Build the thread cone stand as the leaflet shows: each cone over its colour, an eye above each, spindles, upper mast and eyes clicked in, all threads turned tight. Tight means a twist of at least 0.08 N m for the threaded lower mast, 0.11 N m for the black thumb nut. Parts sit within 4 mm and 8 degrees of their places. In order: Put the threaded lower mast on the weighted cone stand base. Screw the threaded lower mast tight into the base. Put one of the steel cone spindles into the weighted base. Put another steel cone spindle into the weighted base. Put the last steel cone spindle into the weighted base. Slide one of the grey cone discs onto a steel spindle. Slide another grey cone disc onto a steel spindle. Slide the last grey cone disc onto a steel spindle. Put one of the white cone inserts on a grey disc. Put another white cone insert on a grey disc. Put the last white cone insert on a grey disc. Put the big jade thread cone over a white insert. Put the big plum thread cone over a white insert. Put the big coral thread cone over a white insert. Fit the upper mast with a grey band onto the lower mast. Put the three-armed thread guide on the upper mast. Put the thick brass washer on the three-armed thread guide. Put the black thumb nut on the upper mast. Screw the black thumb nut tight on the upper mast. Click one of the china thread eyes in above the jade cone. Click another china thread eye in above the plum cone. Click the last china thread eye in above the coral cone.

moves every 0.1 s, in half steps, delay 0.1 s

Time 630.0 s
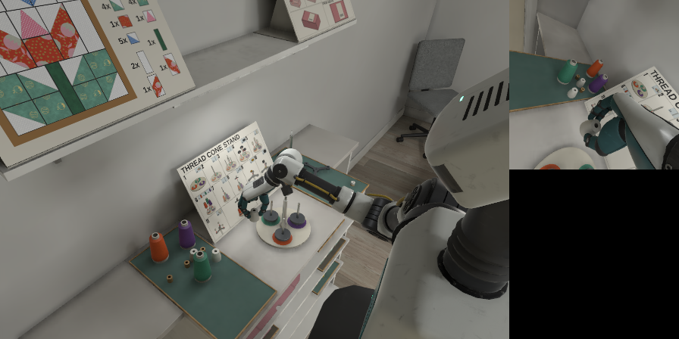C538 R505700449500600500400500493024t515527624i524565625m507566625r490543556l478542551e590660403

R510494515
R522490533500498500500
R534486554500496500500
R541484562500496500500
R546482570500496500500
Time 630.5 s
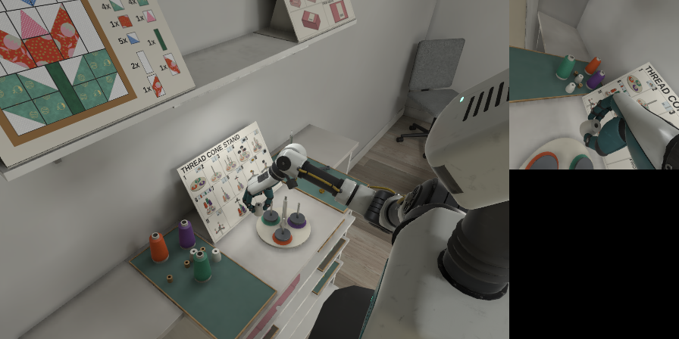C538 R511699458500600500400500491024t515527624i524565625m507566625r490543556l478542551e592655408

R547484571502496501500
R542490563502496501500
R537498553
R524510534501498498500
R515518518
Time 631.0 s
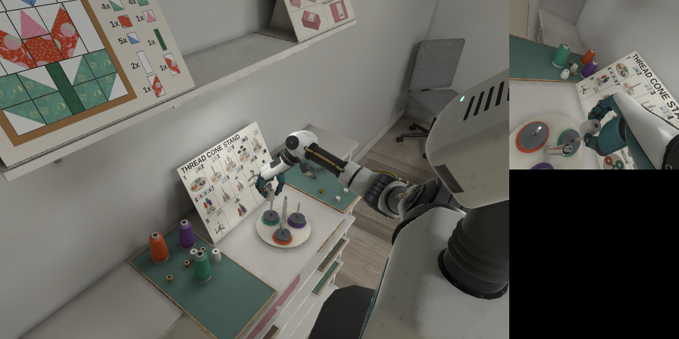C538 R521698473500600500401500488024t515527624i524565625m507566625r490543556l478542551e590648414

R504514505
hold
hold
R500496496
hold
hold
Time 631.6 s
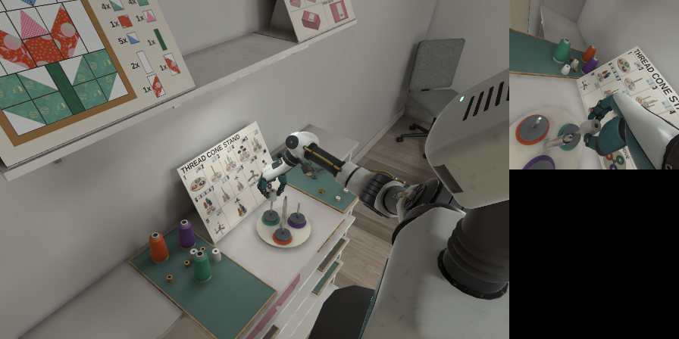C538 R521701474500600500401500488024t515527624i524565625m507566625r490543556l478542551e589648413

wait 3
R498502499
R497506501
R497510501
R500508500500500500500
R501508498
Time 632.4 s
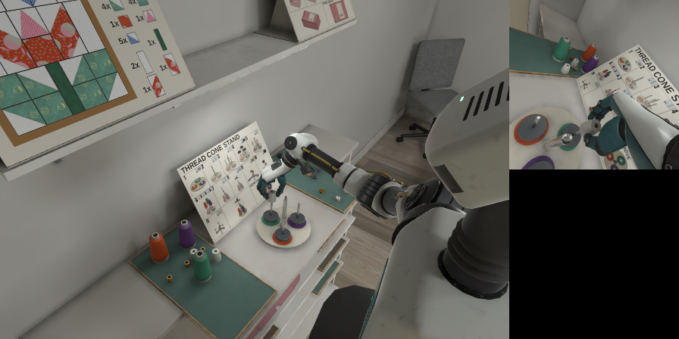C538 R521703475500600500401500488024t515527624i524565625m507566625r490543556l478542551e587649413

R501506498
R500506496
R500506496
hold
hold
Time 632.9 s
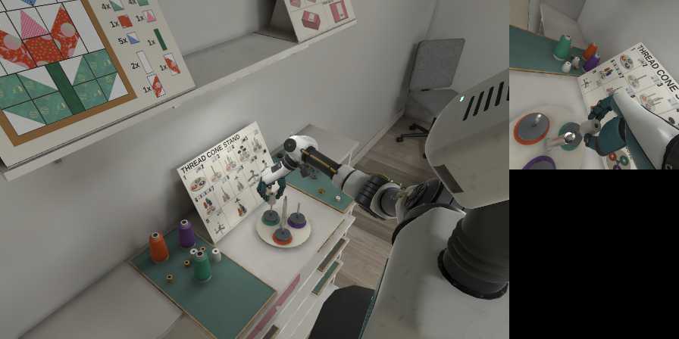C538 R521705475500600500401500488024t515527624i524565625m507566625r490543556l478542551e586650413

hold
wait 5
R502510497
R502526497
R500542496
R499548497
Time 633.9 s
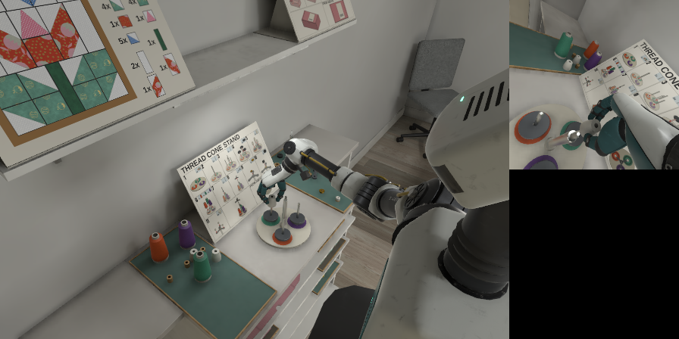C538 R521710475500600500401500488024t515527624i524565625m507566625r490543556l478542551e584651412

R499550497
R499544497
R500532496
R500520496
R500510496
